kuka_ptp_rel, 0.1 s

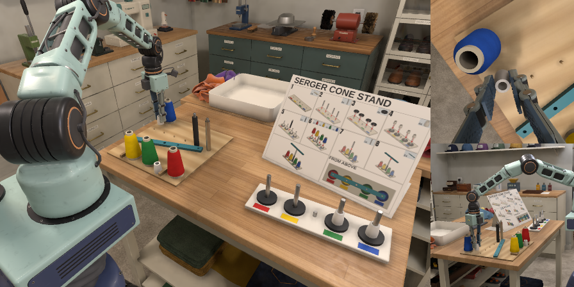R joints -42 62 -21 65 23 57 32, 576 328 61, 0 0 -100, -23 -97 0, 24. Torso joints 408. Base. Camera -137 -479 597, 67 50 -54, 58 -81 -3

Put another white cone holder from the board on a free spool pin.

PTP_REL {A1 -0.01, A2 -3.64, A3 -0.28, A4 4.53, A5 -0.50, A6 -0.80, A7 -1.27}
GRIP(14.3)
